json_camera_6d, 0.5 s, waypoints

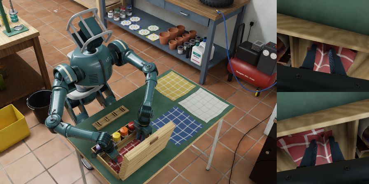R -138 376 1573, 17 65 74, -68 -47 56, 27. L 10 285 1679, -16 83 53, 69 48 -55, 28. Base. Camera 1333, 0 -76 -65
{"right": {"position": [-0.138, 0.376, 1.573], "rotation": [-0.714, 0.598, -0.363, -0.680, -0.470, 0.563], "gripper": 0.027}, "left": {"position": [0.010, 0.285, 1.679], "rotation": [0.711, -0.277, 0.646, 0.686, 0.476, -0.550], "gripper": 0.028}, "base": [0.000, 0.000, 0.000]}

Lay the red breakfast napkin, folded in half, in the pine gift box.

{"right": {"position": [-0.142, 0.377, 1.578], "rotation": [-0.715, 0.593, -0.369, -0.682, -0.475, 0.556], "gripper": 0.009}, "left": {"position": [0.006, 0.285, 1.684], "rotation": [0.711, -0.276, 0.647, 0.686, 0.478, -0.549], "gripper": 0.008}, "base": [0.000, 0.000, 0.000]}
